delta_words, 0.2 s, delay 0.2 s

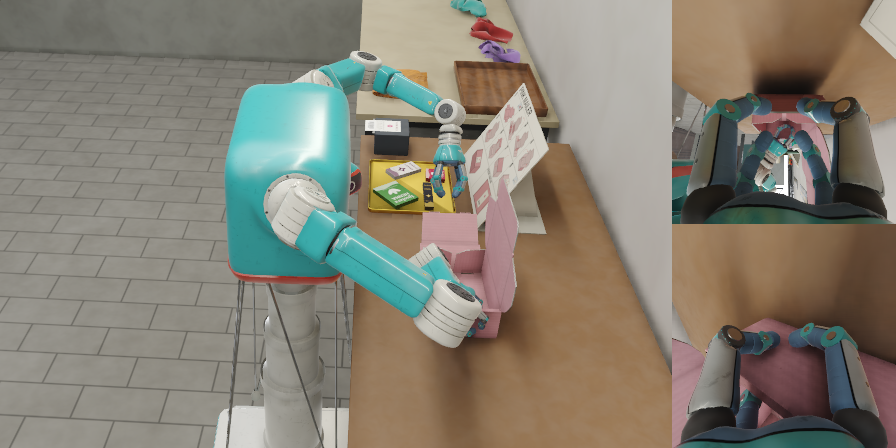R 344 1139 1275, 58 82 2, -60 40 69, 12, tips 0 -14 119, 15 0 119, 0 11 117, -10 0 119. L 324 1046 1691, -1 79 -61, 71 43 55, 38, tips 0 26 122, 25 0 122, 0 -25 122, -25 0 122. Base. Camera 1174, 1 56 83, 100 -2 0

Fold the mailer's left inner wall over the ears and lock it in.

R down 4 near 1 tipaway 0 close 12t500520486i470500476m500474478r531500472 L right 1 down 93 away 7 tipaway 8 close 2t500499501i500500501m500501501r500500501
